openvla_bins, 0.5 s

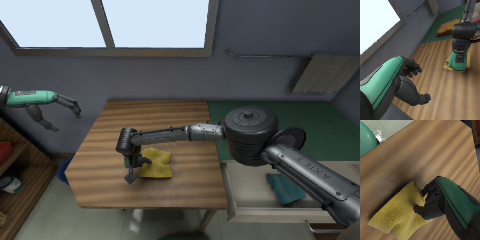R -143 183 611, 51 34 79, -84 41 36, 4, tips 15 33 124, 16 61 126, 6 43 74, -10 41 66, -22 39 60. L -376 3 474, 26 69 68, -73 60 -32, 60, tips 15 -9 125, 21 -84 125, 4 -84 125, -13 -84 121, -28 -87 109. Base. Head 0 41. Camera 1376, 0 -71 -70

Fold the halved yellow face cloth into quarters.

113 123 123 128 128 128 34 128 124 128 128 133 128 128 128 128 128 128 128 128 128 128 128 128 128 128 128 128 159 128 128 128 128 128 128 128 128 128 128 128 128 128 128 128 128 128 128 128 128
